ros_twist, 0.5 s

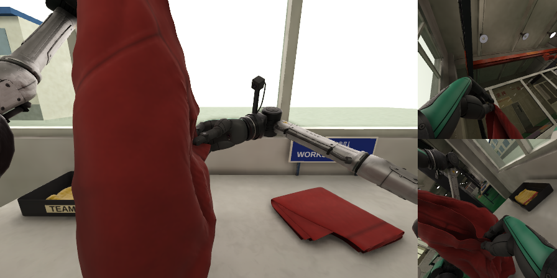R 527 24 1133, -88 46 -12, 48 87 -10, 0, tips 16 42 125, 22 54 127, 5 51 127, -13 48 122, -28 49 109. L 459 110 1443, -63 -75 -21, 9 20 -98, 0, tips 15 -40 125, 22 -52 126, 2 -47 124, -12 -47 122, -28 -49 109. Base. Head 0 -2. Camera 226 0 1213, 97 0 -25, 0 -100 0

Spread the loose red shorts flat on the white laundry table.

right_twist: {linear: {x: 0.015, y: -0.036, z: 0.025}, angular: {x: -0.11, y: -0.30, z: -0.23}}
right_gripper: {position: 0.000}
right_thumb: {thumb_x: 0.000, thumb_y: 0.000, thumb_z: 0.000}
right_index: {index_x: 0.000, index_y: 0.000, index_z: 0.000}
right_middle: {middle_x: 0.000, middle_y: 0.000, middle_z: 0.000}
right_ring: {ring_x: 0.000, ring_y: 0.000, ring_z: 0.000}
right_little: {little_x: 0.000, little_y: 0.000, little_z: 0.000}
left_twist: {linear: {x: 0.024, y: 0.042, z: -0.005}, angular: {x: 0.10, y: 0.00, z: 0.30}}
left_gripper: {position: 0.000}
left_thumb: {thumb_x: 0.000, thumb_y: 0.000, thumb_z: 0.000}
left_index: {index_x: 0.000, index_y: 0.000, index_z: 0.000}
left_middle: {middle_x: 0.000, middle_y: 0.000, middle_z: 0.000}
left_ring: {ring_x: 0.000, ring_y: 0.000, ring_z: 0.000}
left_little: {little_x: 0.000, little_y: 0.000, little_z: 0.000}
cmd_vel: {linear: {x: 0.000, y: 0.000}, angular: {z: 0.000}}
head: {pan: 0.00, tilt: 0.00}
